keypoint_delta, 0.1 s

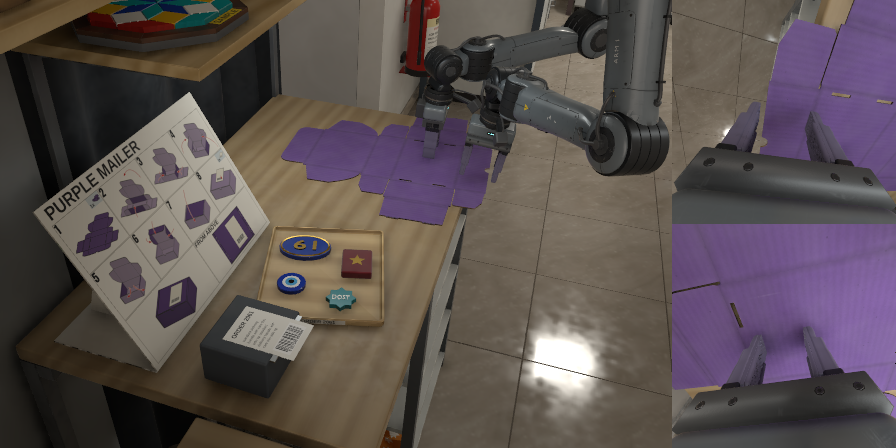R 238 756 1381, -4 100 1, -27 0 -96, 50. L 325 737 1238, -12 99 3, -96 -12 26, 60. Base. Camera 771, 1 58 81, 100 -1 0

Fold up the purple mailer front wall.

R503512500496499500496499500 L501504498500501502500501501 B500500500
